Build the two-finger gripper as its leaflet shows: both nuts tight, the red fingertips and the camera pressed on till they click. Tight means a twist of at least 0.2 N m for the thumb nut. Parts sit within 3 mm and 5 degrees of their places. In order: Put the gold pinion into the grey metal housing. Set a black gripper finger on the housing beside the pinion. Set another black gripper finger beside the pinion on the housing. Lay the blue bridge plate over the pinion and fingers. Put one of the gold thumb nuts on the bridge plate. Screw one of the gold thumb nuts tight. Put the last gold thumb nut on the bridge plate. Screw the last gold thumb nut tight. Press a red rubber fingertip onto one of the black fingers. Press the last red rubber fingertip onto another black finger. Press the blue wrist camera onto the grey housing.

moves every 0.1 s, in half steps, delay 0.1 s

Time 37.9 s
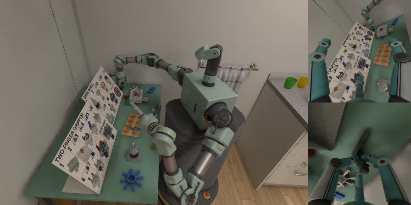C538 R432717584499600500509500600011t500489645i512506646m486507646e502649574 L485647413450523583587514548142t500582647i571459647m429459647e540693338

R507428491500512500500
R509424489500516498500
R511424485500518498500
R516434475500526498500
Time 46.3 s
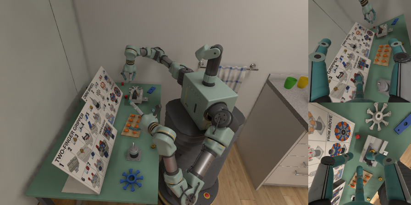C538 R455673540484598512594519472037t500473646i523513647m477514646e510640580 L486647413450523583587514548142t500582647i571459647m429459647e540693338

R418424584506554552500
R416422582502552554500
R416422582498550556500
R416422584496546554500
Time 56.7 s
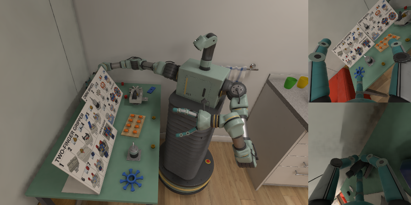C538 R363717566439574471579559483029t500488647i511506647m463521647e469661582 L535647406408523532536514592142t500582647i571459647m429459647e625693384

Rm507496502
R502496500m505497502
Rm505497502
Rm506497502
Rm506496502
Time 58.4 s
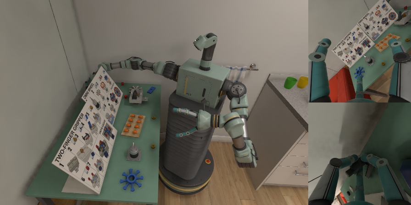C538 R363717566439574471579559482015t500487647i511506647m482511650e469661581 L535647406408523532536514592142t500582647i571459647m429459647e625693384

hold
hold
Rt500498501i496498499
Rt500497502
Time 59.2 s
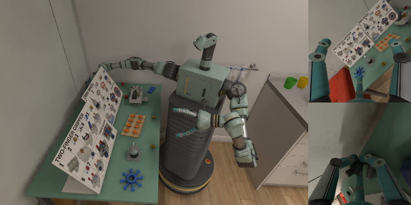C538 R363718566439574471579559483013t500485648i508502647m482510649e469661581 L535647406408523532536514592142t500582647i571459647m429459647e625693384

hold
hold
hold
R504492500t500499500i499501498
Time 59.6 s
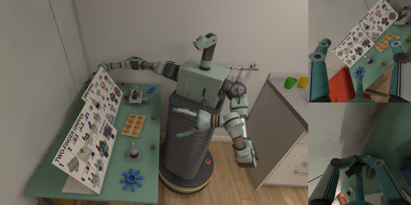C538 R363717566439574471579559483010t500489646i506502646m480510650e469661581 L535647406408523532536514592142t500582647i571459647m429459647e625693384

R504486500i500503499
R504476502t500499501i501504499
R504466502i498505498e498496502
R504456504500498500500i494505498
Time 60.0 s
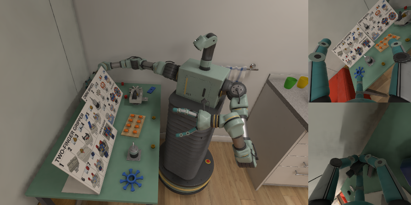C538 R363715566439574471579559483012t500487647i509503646m482511650e469661582 L535647406408523532536514592142t500582647i571459647m429459647e625693384

R506450504t500502499i491504497
R508446505500496500500i495497500
R508442505500496500500t500503498i495495500
R509436509500496500500t500503498i496493500
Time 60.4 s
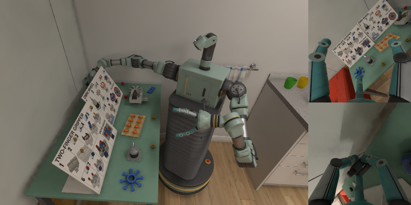C538 R364707567439574470579559484012t500488647i509506647m482509649e470658583 L535647406408523532536514592142t500582647i571459647m429459647e625693384

R511432509500494500500t500503498i493494498
R513424511500494500500i488494494
R515416511500492500500i487498494
R515408513500492498500
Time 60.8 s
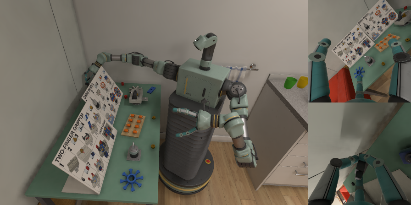C538 R365695569441574468580559487010t500489646i509501648m484509649e471654585 L535647406408523532536514592142t500582647i571459647m429459647e625693384

R517400513500490498500e494466496
R515392509498490500500e489466493
R514384503498492500500e487462491
R509380487e483458485 Le498498498
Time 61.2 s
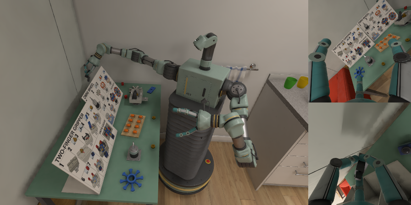C538 R368677571443574464581558491010t500489646i509501648m483509649e470648585 L535647406408523532536514592142t500582647i571459647m429459647e625693384

R506380470500502500500e480458479
R504386444500506502500e480464479
R505396425498508502500e480476477
R509414403498506504500
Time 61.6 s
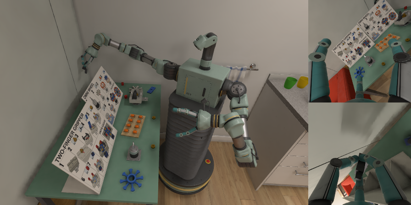C538 R368657564443574465581558490010t500489646i509501648m483509649e468640583 L535647406408523532536514592142t500582647i571459647m429459647e625693384

R516428391
R526444382498498504500
R533456379498494502500
R541466379496490502500
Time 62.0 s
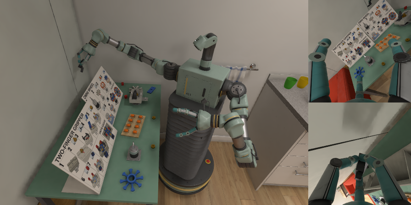C538 R371645544441573465580560489010t500489646i509501648m483509649e465638580 L535647406408523532536514592142t500582647i571459647m429459647e625693384

R547474376498486502500
R551480378498484502500
R553484378498482500500
R555488380498480500500
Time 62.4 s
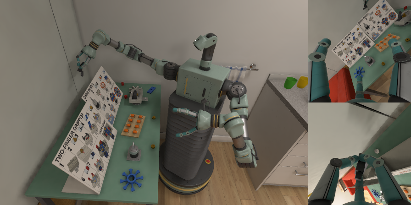C538 R379641522443572460579561495010t500489646i508501648m483509649e463638577 L535647406408523532536514592142t500582647i571459647m429459647e625693384

R555490380500480500500
R555490380500478500500
R555490380500478500500
R555492380502478500500
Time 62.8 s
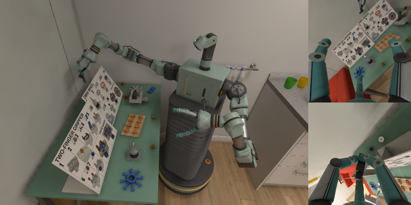C538 R389639500448572453580560505010t500489646i508501648m483509649e458638571 L535647406408523532536514592142t500582647i571459647m429459647e625693384

R555494380502478500500
R553496378502478500500
R553496378502478500500e464502418
R553494378504478502500e463498410
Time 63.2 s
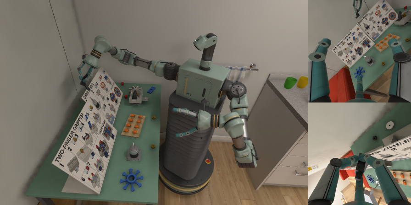C538 R397639480454572448578560515010t500489646i508501648m483509649e451639559 L535647406408523532536514592142t500582647i571459647m429459647e625693384

R551494380504478502500e467494408
R544496395504480502500
R534496413502484500500
R524494442502490500500
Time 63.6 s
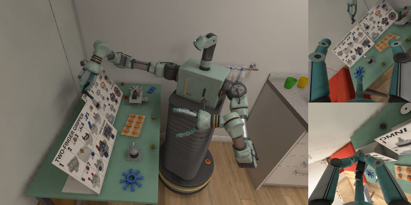C538 R406639458461574445575560527010t500489646i508501648m483509649e445639544 L535647406408523532536514592142t500582647i571459647m429459647e625693384

R515496463500494500500
R511496483
hold
hold
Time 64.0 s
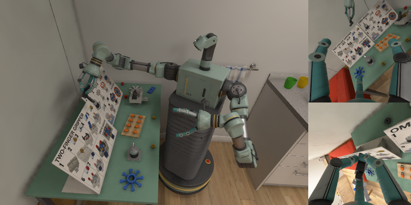C538 R409639450464574443574560531010t500489646i508501648m483509649e444638537 L535647406408523532536514592142t500582647i571459647m429459647e625693384

R504496500
hold
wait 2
B500501498
B501504492
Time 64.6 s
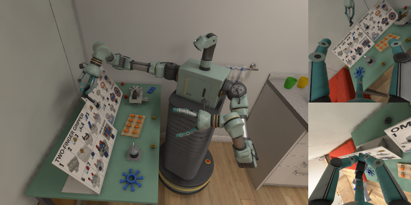C538 R409639449464574443574560531010t500489646i508501648m483509649e444638537 L535647406408523532536514592142t500582647i571459647m429459647e625693384

B503509482
B504515472
B506520462
B507524454
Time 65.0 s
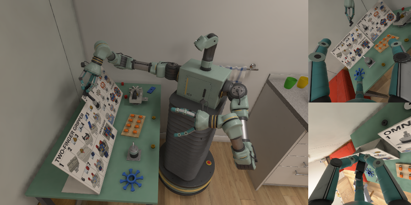C538 R409639455462574445575560528010t500489646i508501648m483509649e448638540 L533647406410524536540514591142t500582647i571459647m429459647e622693380

B509528445
B510532438
B512536431
B513538426
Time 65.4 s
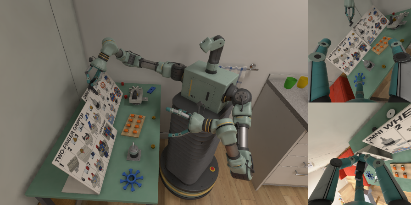C538 R412639473454574451579560516010t500489646i508501648m483509649e463638551 L528647406416523549553514584142t500582647i571459647m429459647e612693366

B514540421
B514542417
B515544415
B515544414
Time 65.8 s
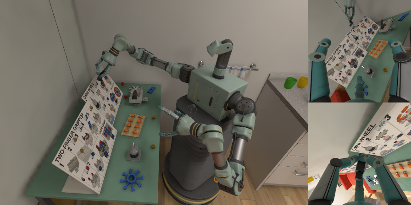C538 R419639494445574461580560501010t500489646i508501648m483509649e488638563 L520647406427523564568514572142t500582647i571459647m429459647e592693350

B515544414
B515543415
B515542417
B514541420
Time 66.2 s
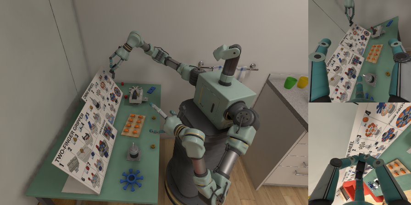C538 R435639519437574475578560481010t500489646i508501648m483509649e517639569 L511647409445523580583514554142t500582647i571459647m429459647e567693337

B513539425
B511535431
B510532438
B509528445
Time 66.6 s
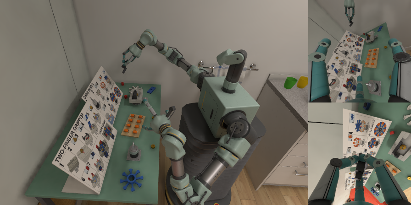C538 R455639539433574492571560463010t500489646i508501648m483509649e544639568 L502647414466523591594514532142t500582647i571459647m429459647e542693331

B508524453
L502498500 B506520462
B504515471
B503510481
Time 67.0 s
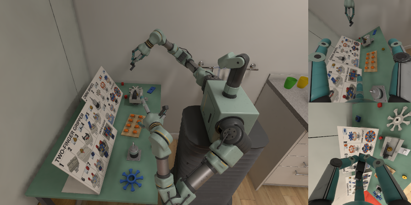C538 R467639548433574500566560454010t500489646i508501648m483509649e561639565 L498647418478523595597514519142t500582647i571459647m429459647e526693330

B501505491
hold
hold
hold
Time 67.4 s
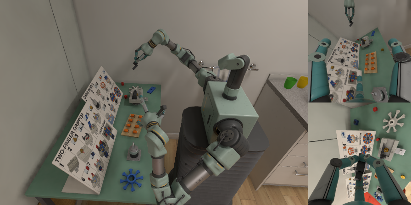C538 R472639550433574503563560451010t500489646i508501648m483509649e565638564 L497647419482523596598514515142t500582647i571459647m429459647e522693330

hold
hold
hold
hold
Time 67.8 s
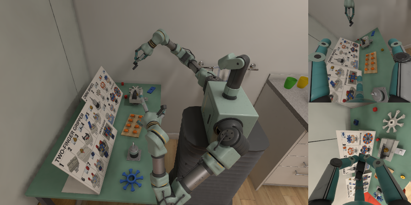C538 R472639551433574503564560451010t500489646i508501648m483509649e565638564 L497647419482523596598514515142t500582647i571459647m429459647e522693330

hold
R502508498500498496500
R500520498501498492500
R496540496503494484500
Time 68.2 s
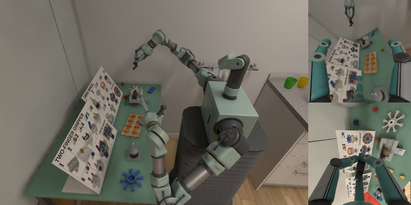C538 R472640550434575503565559451010t500489646i508501648m483509649e565638564 L497647419482523596598514515142t500582647i571459647m429459647e522693330

R494552496504492478500
R494558496504488474500
R496556496502488472500
R496552496502488472500
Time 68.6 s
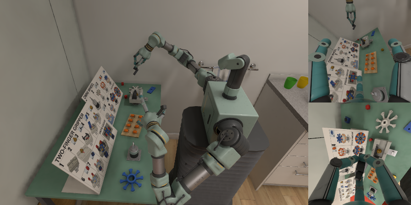C538 R471650550445583501575550457010t500489646i508501648m483509649e562639562 L497647419482523596598514515142t500582647i571459647m429459647e522693330

R496550496502488472500
R496550498502488472500
R494550496502488472500
R494552496502488472500
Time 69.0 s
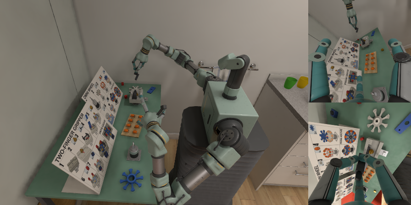C538 R471660550460592498586536463010t500489646i508501648m483509649e557639560 L497647419482523596598514515142t500582647i571459647m429459647e522693330

R494556496502488474500
R494568496500488476500
R494576496500488478500
R494576496
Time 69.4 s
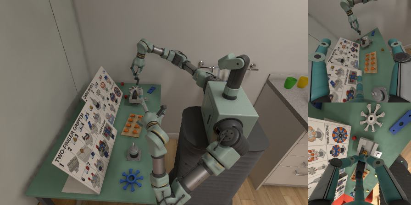C538 R470670550474597497592523469010t500489646i508501648m483509649e550639557 L497647419482523596598514515142t500582647i571459647m429459647e522693330

R496566496
R498546498500500498500
R500528498
R502512498
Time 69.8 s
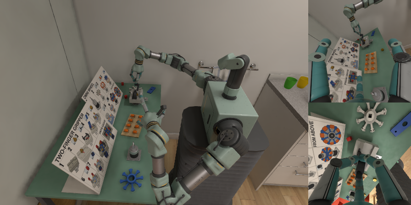C538 R468684550481598496595517472010t500489646i508501648m483509649e548644556 L497647419482523596598514515142t500582647i571459647m429459647e522693330

hold
hold
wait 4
R504502500
R506510500
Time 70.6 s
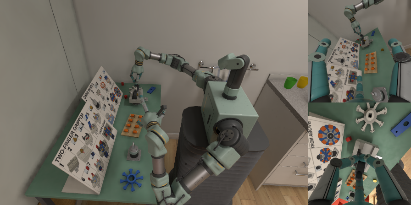C538 R468685550481598496595517473010t500489646i508501648m483509649e548645556 L497647419482523596598514515142t500582647i571459647m429459647e522693330

R508522501498500496500
R508530501
R506536502498500496500
R504534500
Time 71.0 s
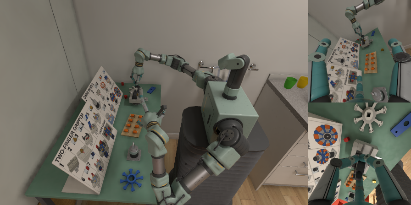C538 R469689550483598495595515472010t500489646i508501648m483509649e548646556 L497647419482523596598514515142t500582647i571459647m429459647e522693330

R504526500
R502516498
hold
R502500496
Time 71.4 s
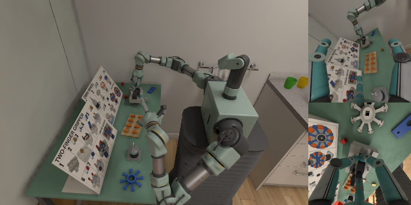C538 R470695551484599494595514472010t500489646i508501648m483509649e549649556 L497647419482523596598514515142t500582647i571459647m429459647e522693330

hold
hold
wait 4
R502498500
R502504500498500500500
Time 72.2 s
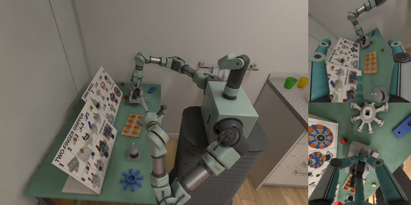C538 R470696550484598494595514472010t500489646i508501648m483509649e549649556 L497647419482523596598514515142t500582647i571459647m429459647e522693330

R504506500496498500500
R506504498
R506502498500500498500
R502504498502500494500
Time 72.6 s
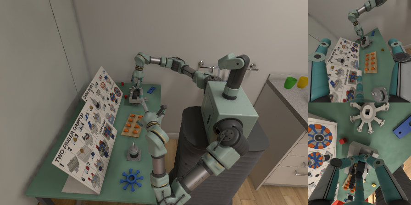C538 R470697551484598492595514473010t500489646i508501648m483509649e549650556 L497647419482523596598514515142t500582647i571459647m429459647e522693330

R500506498499500490500
R498506498499500490500
R498508498499500492500
R498508498502500494500
